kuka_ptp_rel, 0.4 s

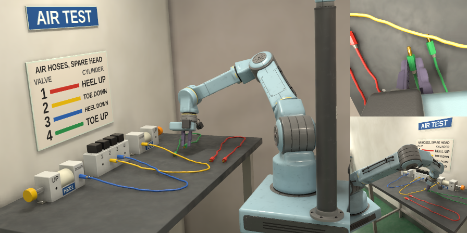R joints 66 62 64 91 -60 78 -115, 540 -219 867, -3 34 -94, 99 12 1, 13. Torso joints 469. Base. Camera -247 1396 1346, 45 -87 -20, -89 -45 -7

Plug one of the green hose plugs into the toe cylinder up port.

PTP_REL {A1 1.50, A2 -3.40, A3 0.70, A4 0.21, A5 4.36, A6 -5.35, A7 14.75}
GRIP(0.5)
